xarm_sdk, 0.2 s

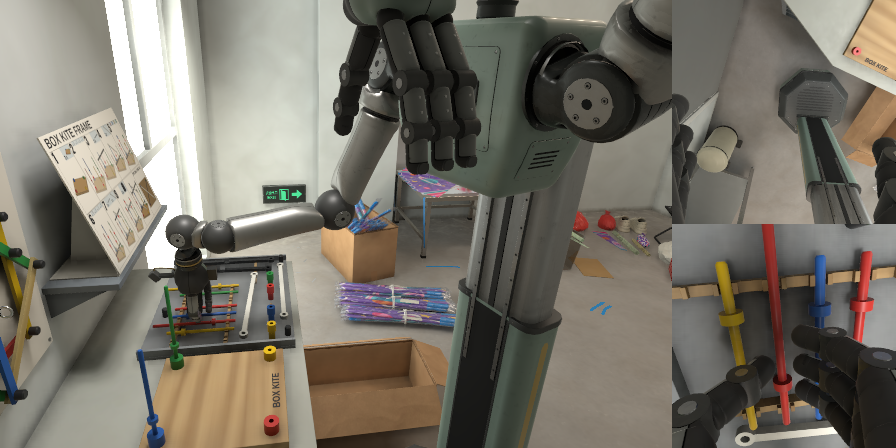R 520 -383 56, -6 -12 -99, -32 -94 14, 12, tips 0 -16 145, 23 14 147, 0 14 147, -23 15 147. L 440 259 603, 0 0 -100, 0 -100 0, 126, tips 0 76 145, 23 -74 147, 0 -74 147, -23 -74 147. Base. Camera 658 570 670, -44 -81 -38, -88 47 2
right.set_servo_cartesian([520.2, -383.3, 56.4, 172.1, 0.9, -19.2])
right.set_gripper_position(83)
right.move_thumb(0.0, -15.6, 144.9)
right.move_index(23.0, 14.5, 146.6)
right.move_middle(0.0, 14.4, 146.7)
right.move_ring(-23.0, 14.5, 146.5)
left.set_servo_cartesian([440.2, 259.3, 603.0, -179.9, 0.1, 0.0])
left.set_gripper_position(850)
left.move_thumb(0.0, 75.7, 144.9)
left.move_index(23.0, -74.1, 146.5)
left.move_middle(0.0, -74.1, 146.5)
left.move_ring(-23.0, -74.1, 146.5)
base.move(0.0, 0.0, 0.0)

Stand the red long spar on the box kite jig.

right.set_servo_cartesian([520.3, -383.2, 51.2, 172.1, 0.9, -19.2])
right.set_gripper_position(87)
right.move_thumb(0.0, -15.6, 145.0)
right.move_index(23.0, 14.3, 146.5)
right.move_middle(0.0, 14.2, 146.6)
right.move_ring(-23.0, 14.3, 146.5)
left.set_servo_cartesian([440.5, 259.3, 602.8, -179.9, 0.1, 0.0])
base.move(-0.1, 0.1, 0.0)
